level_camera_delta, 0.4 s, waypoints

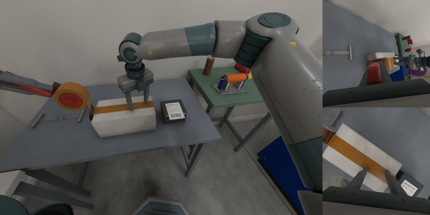R -106 375 405, -8 99 11, 80 0 59, 69. L -429 262 357, 62 67 40, 69 -72 14, 22. Base. Camera 503, 0 70 72, 100 0 0

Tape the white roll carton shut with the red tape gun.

R500504501500500501501 L505519501501500495479 B500500500
